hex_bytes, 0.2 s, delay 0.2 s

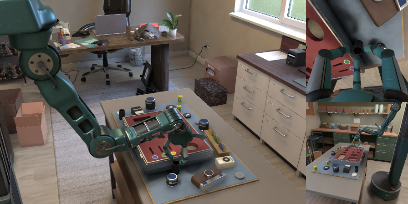R 96 790 1059, -4 99 12, -63 7 -78, 42, tips 0 -30 153, 26 15 152, -25 15 152. Base. Camera 885, -1 45 89, 100 1 0

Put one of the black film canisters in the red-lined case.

7EF82885A800800800B5B800800800800800800800800800800800800
